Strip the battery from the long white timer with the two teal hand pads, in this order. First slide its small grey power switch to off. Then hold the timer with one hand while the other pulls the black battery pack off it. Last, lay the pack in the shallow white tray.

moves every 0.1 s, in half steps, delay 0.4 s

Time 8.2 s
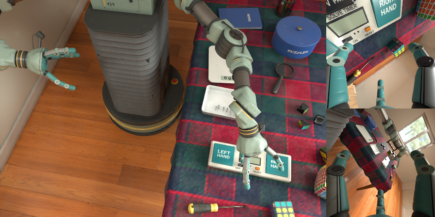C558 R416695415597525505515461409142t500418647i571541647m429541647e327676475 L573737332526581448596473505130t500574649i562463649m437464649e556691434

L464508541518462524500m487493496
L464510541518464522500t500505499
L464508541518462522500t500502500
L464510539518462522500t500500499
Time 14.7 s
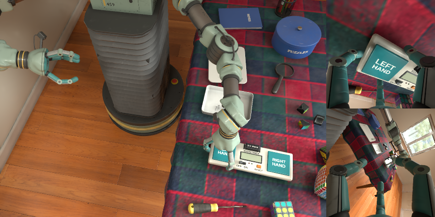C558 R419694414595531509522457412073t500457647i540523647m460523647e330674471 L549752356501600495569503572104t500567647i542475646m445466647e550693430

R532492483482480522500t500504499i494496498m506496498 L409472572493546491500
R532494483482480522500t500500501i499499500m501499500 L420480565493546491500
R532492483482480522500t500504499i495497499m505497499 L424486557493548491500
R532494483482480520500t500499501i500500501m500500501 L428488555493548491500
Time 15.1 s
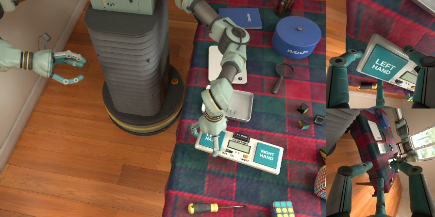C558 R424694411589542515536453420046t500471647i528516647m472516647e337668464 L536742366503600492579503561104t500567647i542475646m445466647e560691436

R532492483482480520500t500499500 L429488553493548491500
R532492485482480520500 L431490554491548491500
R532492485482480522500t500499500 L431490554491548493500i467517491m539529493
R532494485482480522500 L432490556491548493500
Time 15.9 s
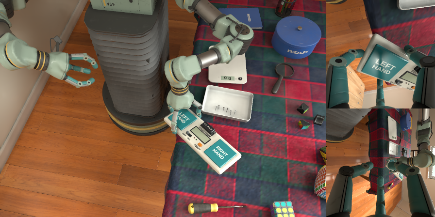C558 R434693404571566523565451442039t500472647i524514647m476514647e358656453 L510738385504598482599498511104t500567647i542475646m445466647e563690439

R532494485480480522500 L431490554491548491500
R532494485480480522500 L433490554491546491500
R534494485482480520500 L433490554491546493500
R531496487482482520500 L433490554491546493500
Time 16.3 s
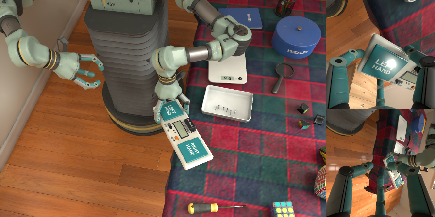C558 R439693401560576524577454455039t500472647i524514647m476514647e370651449 L499737393502597477598494484104t500567647i542475646m445467647e561690437

R531498487482482520500 L433490554491548493500
R531504489482480522500 L433490554491548493500
R531510491482480522500 L433490554491548493500
R533520493482480522500 L433492554491548493500
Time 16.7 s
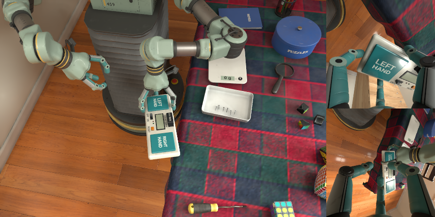C558 R445692398547586521586460469039t500472647i524514647m476514647e382647447 L488736401500596472590488458104t500567647i542475646m445467647e555689433

R531530495482480520500 L433490552491548493500
R528542501482482518500 L437492548491544493500
R524550504484484517500 L446492543490538495500
R517550508489488513500 L463492531492526497500
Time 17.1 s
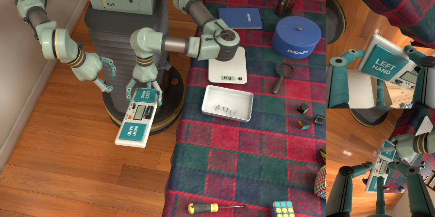C558 R450693395534592517593469483039t500472647i524514647m476514647e395645447 L477736410495595469575483436104t500567647i542475646m445467647e548687429

R511540509493492507500 L480494518
R507526507496496504500
L498496504
R500502504
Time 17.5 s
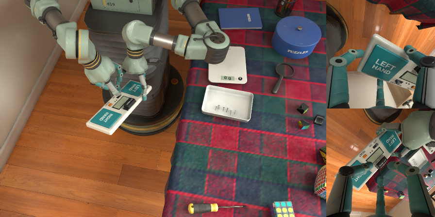C558 R455700394522597511598478496039t500472647i524514647m476514647e401645446 L466735417491594467555477420104t500567647i542475646m445467647e539685425

hold
hold
hold
hold
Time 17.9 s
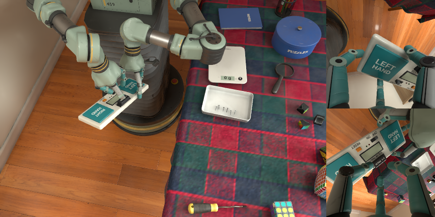C558 R456706394518598508598482500039t500472647i524514647m476514647e402647446 L464735419490593466550475417104t500567647i542475646m445467647e537685424

hold
hold
R495498506 L498496500
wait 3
R501508506
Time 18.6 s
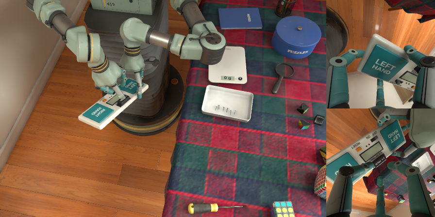C558 R456706394518598508598482500039t500472647i524514647m476514647e402646446 L464735419490594466550475417104t500567647i542475646m445467647e537685424

R503522506500498500500
R505540509502498500500
R507550507502496502500
R505550507
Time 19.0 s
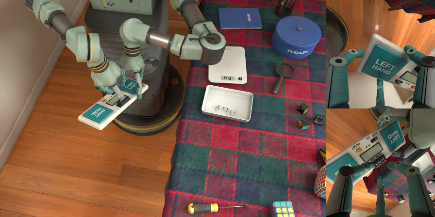C558 R456706394518598508598482500039t500472647i524514647m476514647e402646446 L463735419490594466550475417104t500567647i542475646m445467647e537685424

R504542502
R502534500
R500528500
R500518500
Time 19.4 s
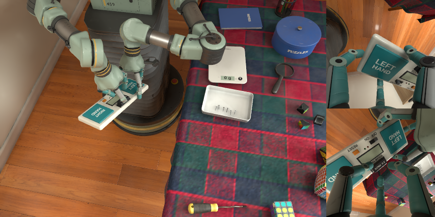C558 R457712395517598509598482502039t500472647i524514647m476514647e402649445 L463735419490594466550475417104t500567647i542475646m445467647e537685424

R498508502
hold
Rt500504500i496498500m504498500
Rt500511500i490495500m510495500
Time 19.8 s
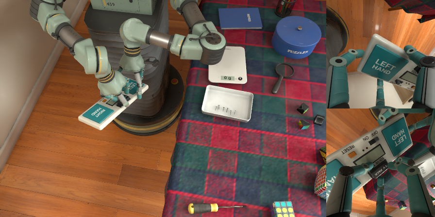C558 R458719395517598509599483502039t500472647i524514647m476514647e402653443 L463735419490594466550475417104t500567647i542475646m445467647e537685424

Rt500505498i493496497m507496497
Rt500512496i485491493m515491493
Rt500515492i478488487m522487487
Rt500516492i479488487m522487486
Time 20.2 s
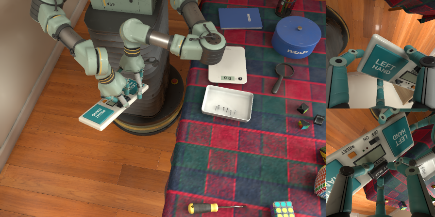C558 R458719394517598509599483502038t500473647i523513647m477513647e402654443 L464735419490594467550476417104t500567647i542475646m445467647e537685424

Rt500516492i483490490m522487486
R498498504500500500500t500517492i489493495m522486486
Ri496497500m522485485
R498498504i498498502m523484485
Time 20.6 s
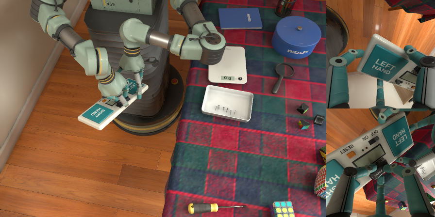C558 R458719394517598510598483502018t500481645i512507643m484510645e402654443 L463735419490594466550476417104t500567647i542475646m445466647e537685424

Rt500517491i498498501m522483484
Li468518491m538530493
Ri499499501m522482483
R497494506
R499486508t499518490i500499502m522481483
R499474510
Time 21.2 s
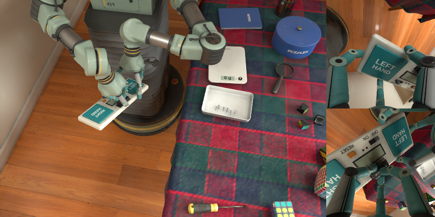C558 R458719394517598510598482502012t500482645i505503639m484510646e402654443 L463735419490594466550476417104t500567647i542475646m445467647e537685424

R499460512t499518490i501500503m521480483
R497450512t499518490m522479482
R497444512t499518489m521479482
R495454510t499518490i502501502
Rt499517491i503502503m520479483
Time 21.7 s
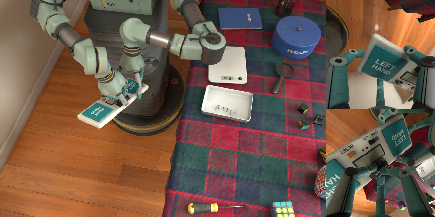C558 R458718395517598510598483502012t500482645i505503640m484510646e402653443 L463734419489593465550475417104t500567647i542475647m445466647e537685424

R498486504t499517491i504502503
Rt499517490m520478482
Rt499518490
Rt499518490
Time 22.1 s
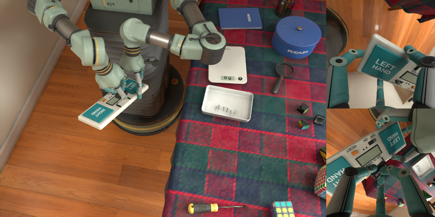C558 R457710396517598510598483502012t500482645i505503641m484510646e402648445 L463735419490593466550475417104t500567647i542475647m445467647e537685424

Rt499518490m519478483 L502496502
Rt498518490i501501501 L513496493500490502500
Rt498518490 L528498483502480504500
Rt498518490i500500501 L543498468503466506500
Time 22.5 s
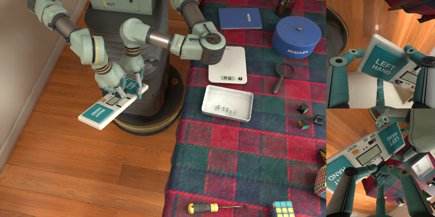C558 R458709396517598510598483502013t500482645i507504642m484510646e402648445 L463735419490593466550475417104t500567647i542475647m445467647e537685424

R500498504498500498500t498518490 L556500459505460509500
R505498507493496493500t498518490 L563500454505454509500
R513498511487492487500t498518490 L565500452505452509500
R523498516478486482500t498518490 L565500452505452507500
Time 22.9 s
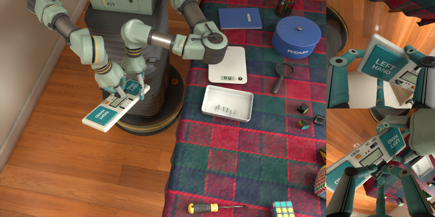C558 R457709396517598510598483502014t500482645i508505643m484510646e402648445 L466735417491594467555477420104t500567647i542475647m445467647e539685424

R530498519472484475500t498518490 L565498452505452507500
R536498520469482471500t498518490 L565498450505452507500
R538498520469480469500t498517490 L565500452505452507500
R538498520467480469500t498517490 L565500450503452506500
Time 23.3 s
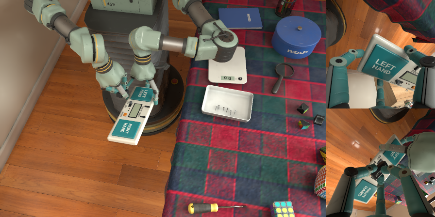C558 R459709397521598506598479506014t500482645i508505643m484510646e400647445 L477736409495595469575483436104t500567647i542475647m445467647e548688429

R538498520467480471500t498517491 L565500452503452506500
R538500520467480471500t498518491 L565500452503452506500
R538500520467480471500t498518491 L567500452505452509500
R538500518467480469500t498518491 L567500452505452507500
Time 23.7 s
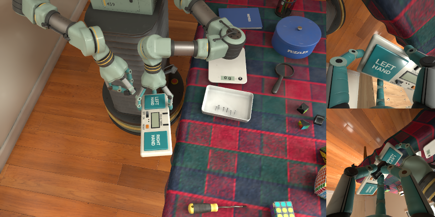C558 R466709399536593492592466520014t500482645i508504643m484510646e389648446 L488737401499596473590489459104t500567647i542475647m445467647e555689433

R538500518467480469500t498518490 L567498450505452507500
R538500518469480469500t498518490 L565500452503454506500
R538500518469480471500t498518490 L565500452503454506500
R538500518467480471500t498518490 L565500452503452506500
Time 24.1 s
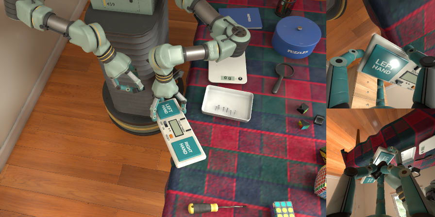C558 R473710401552583480582457538014t500482645i508504643m484510646e381651446 L499738393502597477599494485104t500567647i542475647m445467647e560690436

R540502518467480471500t498518491e485552493 L567498450505452507500
R538502518467480469500t498518491e485560493 L567498450505452507500
R538502518467480469500t498518491i500501501 L567500450505452507500
R538502520467480469500t498518490 L569504448506454505500
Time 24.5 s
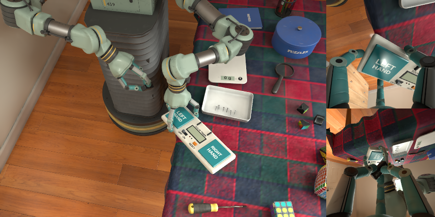C558 R479710403566570474570453553014t500482645i508504643m484510646e375658445 L509738385503598481600498508104t500567647i542475647m445467647e563691439

R540502520467480469500t498518490 L574506445506454505500
R540502520469480471500t498518490 L582514437506454505500
R538502518469480471500t498518490 L591520432504456504500
R537500516469482471500t498518490 L593528430504462504500
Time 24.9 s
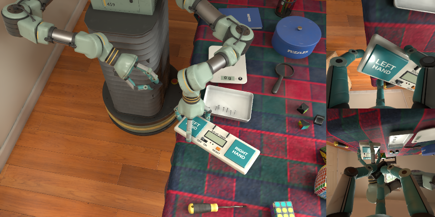C558 R487710405582550471553454571014t500482645i508504643m484510646e373667444 L522739376503599487592502539104t500567647i542475647m445467647e563691439

R535502515470482473500t498517490 L591532432502468502500
R537500516470482473500t498517490 L578544443502476500500
R537502516468482473500t498517490 L558556457500482498500
R539502516469482471500t498517491 L536560477
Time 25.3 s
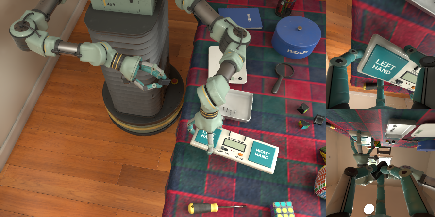C558 R494710408592530474537460584014t500482645i508504643m484510646e372683443 L536743365501600493579503561104t500567647i542475647m445467647e560692437

R541502516467480469500t498517491 L517556492
R541500516467480469500t498517491e555538495 L504542498
R541502516467480471500t498517491e561538496 L500532502t500469499i470517491m538526494
R541502516467480471500t498517491 L498520504500500498500t500485501i485508498m518514500
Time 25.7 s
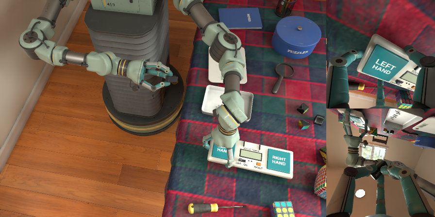C558 R501710410597511480522471593014t500482645i508504643m484510646e376695443 L549751356500600495569504572104t500567647i542475647m445467647e551692431

R541502516467480471500t498517491 Lt500501500i500500501m500500501
R543502516467480471500t498517491 Lt500502500i501499500m499499500
R543500514469482471500t498517491 Lt500502500i502499500m498499500
R539500514470482473500t498517491 Lt500503500i503498500m498499500
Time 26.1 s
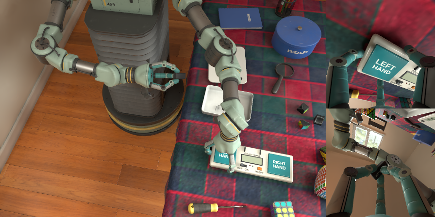C558 R508710412599491491507487599014t500482645i508504643m484510646e383702442 L551759355501600495569504573104t500567647i542475647m445467647e547696429

R533500511474484475500t498517491 Lt500506500i512493500m493496500
R521500510482490482500t498517491 Lt500504500i520489499m492496500
R511498507t498517491 Lt500499500i522489498m495498500
R502496504496498496500t498517491 Lt500496500i517491497m501501500
